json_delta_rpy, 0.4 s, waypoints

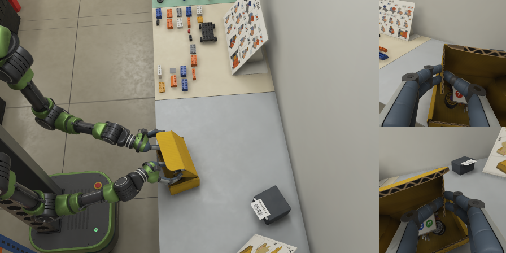R 662 -110 954, 92 5 -38, 1 -99 -11, 0, tips 0 -5 144, 12 10 146, -12 10 146. L 620 56 954, 91 27 -32, 30 -95 4, 0, tips 0 8 144, 12 -7 146, -12 -7 145. Base. Camera 704 -713 2419, 1 49 -87, 100 -7 -3

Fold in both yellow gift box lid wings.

{"right": {"position": {"x": -7.3, "y": -4.4, "z": -21.5}, "rotation": {"roll": 0.7, "pitch": -7.1, "yaw": 1.6}, "thumb": {"thumb_x": 0.0, "thumb_y": 12.2, "thumb_z": -6.2}, "index": {"index_x": 0.0, "index_y": -15.3, "index_z": -6.2}, "middle": {"middle_x": 0.0, "middle_y": -10.9, "middle_z": -5.2}}, "left": {"position": {"x": 14.0, "y": 7.0, "z": -28.8}, "rotation": {"roll": 0.9, "pitch": -6.1, "yaw": -5.7}, "thumb": {"thumb_x": 0.0, "thumb_y": -11.1, "thumb_z": -5.1}, "index": {"index_x": 0.0, "index_y": 15.5, "index_z": -7.4}, "middle": {"middle_x": 0.0, "middle_y": 7.8, "middle_z": -3.0}}, "base": {"forward": 0.8, "left": -0.1, "turn_left": 0.0}}
